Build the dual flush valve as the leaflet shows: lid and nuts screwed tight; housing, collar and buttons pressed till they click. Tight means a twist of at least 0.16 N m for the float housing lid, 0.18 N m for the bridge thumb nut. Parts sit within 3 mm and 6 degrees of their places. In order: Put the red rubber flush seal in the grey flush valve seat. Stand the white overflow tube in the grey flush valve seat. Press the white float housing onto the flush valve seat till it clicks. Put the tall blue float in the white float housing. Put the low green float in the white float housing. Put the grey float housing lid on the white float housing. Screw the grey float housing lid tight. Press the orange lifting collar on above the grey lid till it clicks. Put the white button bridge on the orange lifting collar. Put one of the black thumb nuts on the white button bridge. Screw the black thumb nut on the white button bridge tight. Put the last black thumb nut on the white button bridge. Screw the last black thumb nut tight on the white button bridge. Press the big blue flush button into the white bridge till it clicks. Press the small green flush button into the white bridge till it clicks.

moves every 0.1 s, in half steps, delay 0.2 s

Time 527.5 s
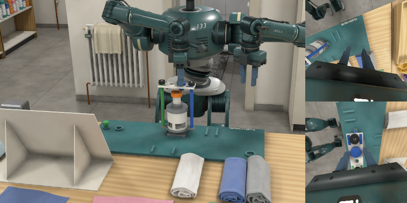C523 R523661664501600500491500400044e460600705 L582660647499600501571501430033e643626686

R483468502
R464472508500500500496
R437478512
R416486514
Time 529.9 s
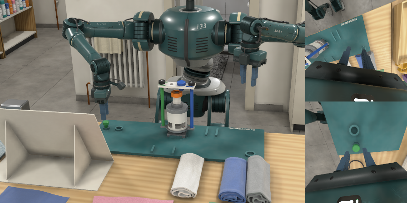C523 R445702680501600499491499400040e410626744 L582660647499600501571501430033e643626686

R502510501
R502524501
R500530500
R500526500
R500518500
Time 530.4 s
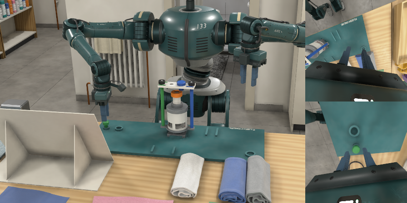C523 R446704680501600499491499400040e410627743 L582660647499600501571501430033e643626686

R500510500
hold
hold
R500500500498500499460
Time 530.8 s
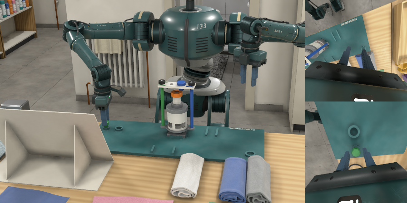C523 R446708680501600499491499400040e410628742 L582660647499600501571501430033e643626686

hold
R500500500500500500500
hold
hold
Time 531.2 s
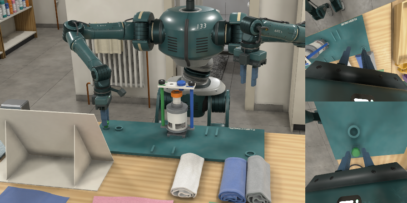C523 R446708680501600498491498400030e410628743 L582660647499600501571501430033e643626686

hold
R500498500
R500488500
R500476500
R500460500
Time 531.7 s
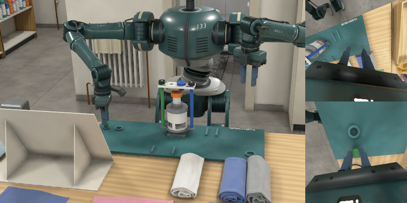C523 R446707680501600498491498400024e410628743 L582660647499600501571501430033e643626686

R500452500
R500454500e501480507
R500464500
R500480500
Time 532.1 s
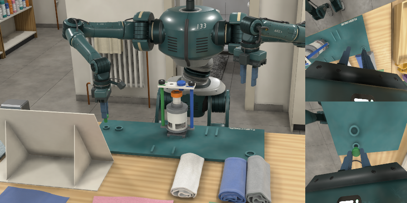C523 R446699680501600498491498400024e409626744 L582660647499600501571501430033e643626686

hold
hold
hold
R500482500
R503460499
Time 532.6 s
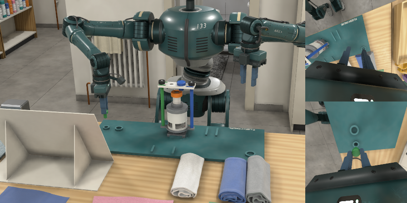C523 R446696680501600498491498400024e410624745 L582660647499600501571501430033e643626686

R514436496
R527422492
R546416486
R560420484502500501500e528452465
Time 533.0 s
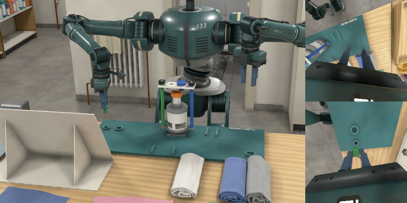C523 R448686680501600498491498400024e410620745 L582660647499600501571501430033e643626686

R571426485
R578432489
R582438494
R587444498
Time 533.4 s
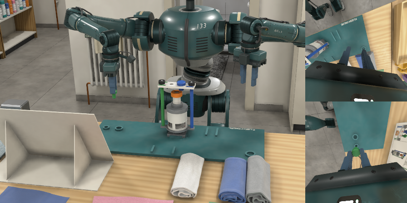C523 R459671677500600499491499400024e415612739 L582660647499600501571501430033e643626686

R591448498
R592450497
R593454495e559458461
R595460491
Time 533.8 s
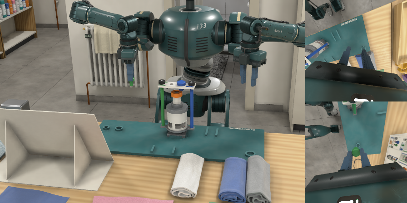C523 R477659677500600499491499400024e424604730 L582660647499600501571501430033e643626686

R594466484
R591474478
R584488470
R571502463
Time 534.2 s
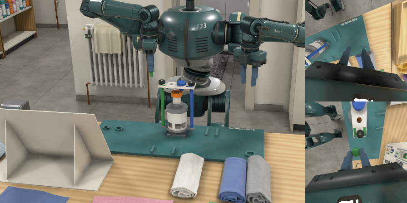C523 R500649674500600499491499400024e442595718 L582660647499600501571501430033e643626686

R551516468498500499500
R529524479
R512518490
hold
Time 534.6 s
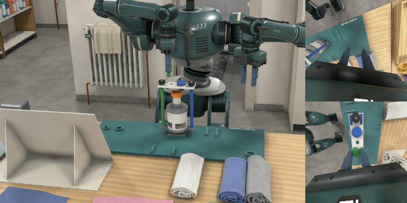C523 R513649668500600500491500400024e451595712 L582660647499600501571501430033e643626686

hold
hold
R498506499
R498514499
R498516499
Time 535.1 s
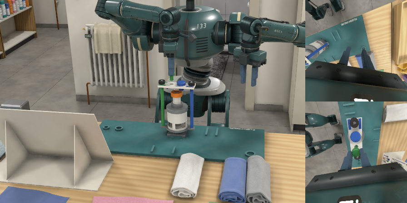C523 R514652667500600499491499400024e453596711 L582660647499600501571501430033e643626686

R498514499
R500512500
R500510500
R500510500
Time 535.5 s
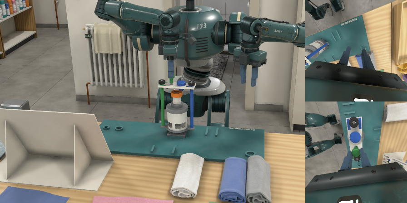C523 R514655667500600499491499400024e452597710 L582660647499600501571501430033e643626686

R500510500
hold
hold
hold
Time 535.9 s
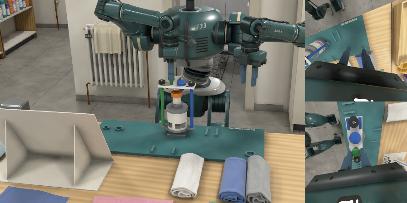C523 R514657667500600499491499400024e452598710 L582660647499600501571501430033e643626686

R500504500
R500510500
R500516500
R500516500
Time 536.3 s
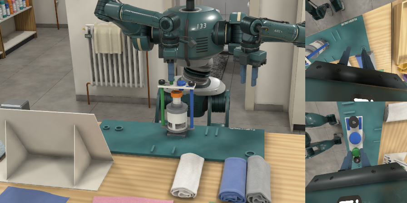C523 R514658667500600499491499400024e452598710 L582660647499600501571501430033e643626686

R500512500
R500510500
R500510500
R500510500
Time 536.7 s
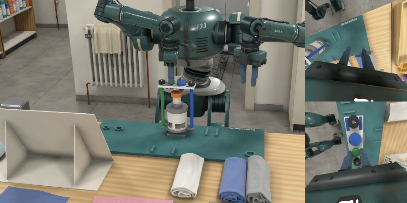C523 R514661667500600499491499400024e452599709 L582660647499600501571501430033e643626686

R500510500
R500512500
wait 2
R500508500
R500504500
R500500500
hold
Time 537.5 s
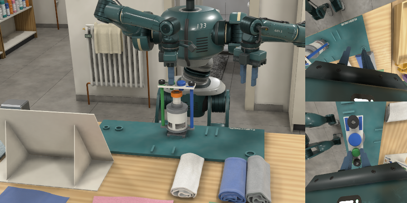C523 R514661666500600499491499400024e452600709 L582660647499600501571501430033e643626686

R500498500
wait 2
R499502502
R499506502
R500504500
R500502500501500498514
R500502500501500498512
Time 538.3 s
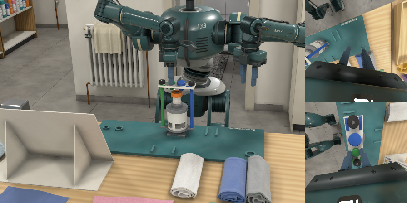C523 R514661667500600498491498400024e452599709 L582660647499600501571501430033e643626686

R500500500
hold
hold
hold
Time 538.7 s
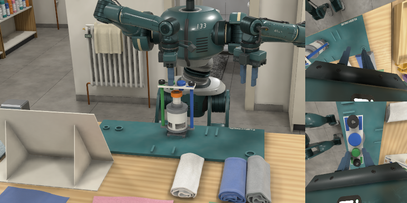C523 R514661667501600499491499400036e451600709 L582660647499600501571501430033e643626686

R499486502
R497472501
R486470501
R472478506502500501540
R446488512502500501540
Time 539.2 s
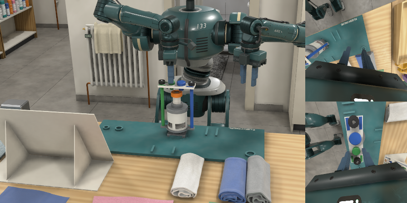C523 R514658667501600499491499400036e451599710 L582660647499600501571501430033e643626686

R425492514500500500540
R407496514500500500540
R398500514499500502533
R394502512e433512555
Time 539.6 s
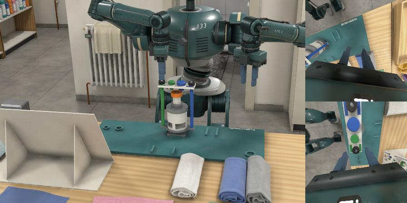C523 R503655669501600499491499400057e443598715 L582660647499600501571501430033e643626686

R394504512e439514556
R394504512
R394506512
R399506515
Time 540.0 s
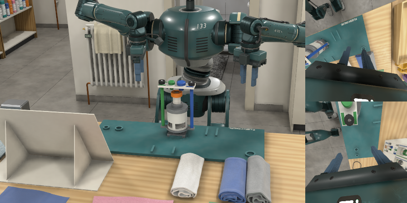C523 R478655672500600498491498400090e425603729 L582660647499600501571501430033e643626686

R407508517
R427508514
R447510510
R470506505
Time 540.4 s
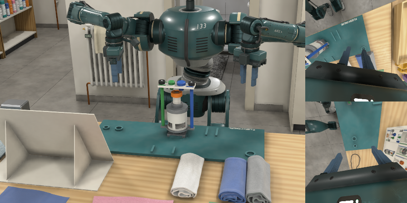C523 R459656674500600498491498400090e418607738 L582660647499600501571501430033e643626686

R489502503
hold
hold
hold
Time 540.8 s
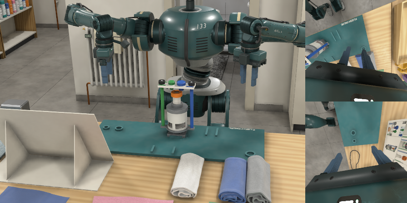C523 R452658676500600498491498400090e415610742 L582660647499600501571501430033e643626686

hold
hold
hold
hold
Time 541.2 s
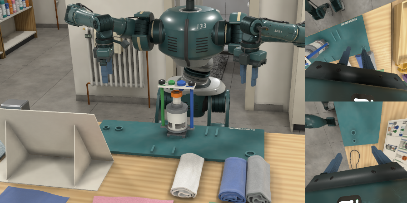C523 R452658676500600498491498400090e415610742 L582660647499600501571501430033e643626686

hold
hold
hold
hold
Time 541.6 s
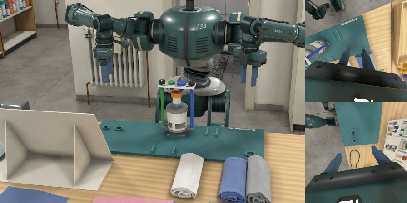C523 R452658676500600498491498400090e415610742 L582660647499600501571501430033e643626686

done
